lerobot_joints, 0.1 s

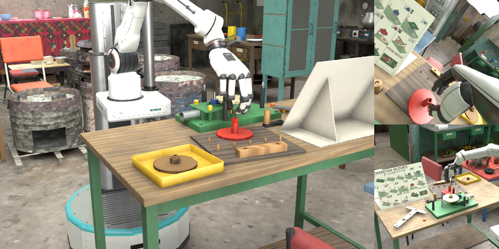R joints -18 25 88 -21 36 8, 739 216 85, -1 0 -100, 99 14 -1, 38, tips 22 37 176, 34 96 178, 9 96 178, -14 57 94, -30 56 85. Torso joints 405. Base. Camera 1936 -417 440, -89 34 -29, 36 93 -1
{"j1.pos": -17.7, "j2.pos": 25.2, "j3.pos": 88.1, "j4.pos": -20.6, "j5.pos": 36.0, "j6.pos": 8.2, "grip.pos": 28, "thumb_x.pos": 21.8, "thumb_y.pos": 37.1, "thumb_z.pos": 176.5, "index_x.pos": 33.9, "index_y.pos": 96.0, "index_z.pos": 178.1, "middle_x.pos": 8.9, "middle_y.pos": 96.4, "middle_z.pos": 177.8, "ring_x.pos": -13.9, "ring_y.pos": 57.2, "ring_z.pos": 93.6, "little_x.pos": -30.3, "little_y.pos": 55.6, "little_z.pos": 84.8, "t1.pos": 405.2, "forward.pos": 0.0, "left.pos": 0.0, "turn_left.pos": 0.0}

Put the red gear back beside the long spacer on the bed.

{"j1.pos": -17.8, "j2.pos": 25.4, "j3.pos": 88.3, "j4.pos": -20.7, "j5.pos": 35.6, "j6.pos": 8.7, "grip.pos": 28, "thumb_x.pos": 21.7, "thumb_y.pos": 37.2, "thumb_z.pos": 176.5, "index_x.pos": 34.0, "index_y.pos": 96.0, "index_z.pos": 178.1, "middle_x.pos": 8.9, "middle_y.pos": 95.6, "middle_z.pos": 177.7, "ring_x.pos": -13.9, "ring_y.pos": 57.3, "ring_z.pos": 93.4, "little_x.pos": -30.1, "little_y.pos": 55.6, "little_z.pos": 85.0, "t1.pos": 405.1, "forward.pos": 0.1, "left.pos": 0.0, "turn_left.pos": 0.0}
